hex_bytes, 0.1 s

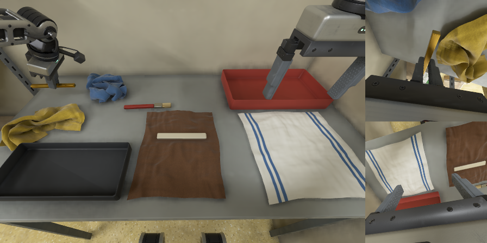R 214 172 223, 0 100 0, -100 0 0, 110. L -452 322 462, -43 90 11, 3 13 -99, 11. Base. Head 0 49. Camera 417, 0 75 66, 100 0 0

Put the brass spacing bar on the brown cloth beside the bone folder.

8008008008008008000008BA83B7737EB7FC80AFFF800800800800800
